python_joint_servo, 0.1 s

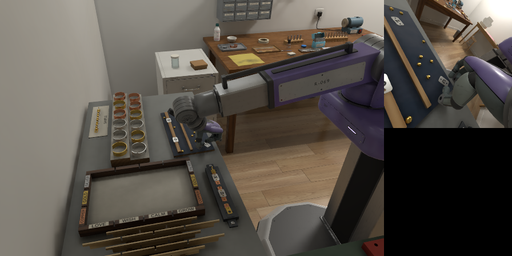R joints 0 79 122 -21 -110 145, 554 -71 15, -1 -1 -100, -83 -55 1, 10, tips 17 27 104, 18 69 106, 6 36 87, -8 31 78, -18 33 70. Torso joints 683. Base. Camera 726 741 652, -12 -82 -56, -99 15 -1
arm.servo_j([-0.006, 1.373, 0.122, -0.365, -1.924, 2.533])
arm.gripper.move(0.010)
arm.move_thumb(0.017, 0.027, 0.104)
arm.move_index(0.018, 0.069, 0.106)
arm.move_middle(0.006, 0.036, 0.087)
arm.move_ring(-0.008, 0.031, 0.078)
arm.move_little(-0.018, 0.033, 0.070)
torso.move(0.683)
base.move(0.000, 0.000, 0.000)

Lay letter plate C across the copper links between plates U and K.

arm.servo_j([0.005, 1.356, 0.122, -0.368, -1.905, 2.529])
arm.move_little(-0.018, 0.033, 0.071)
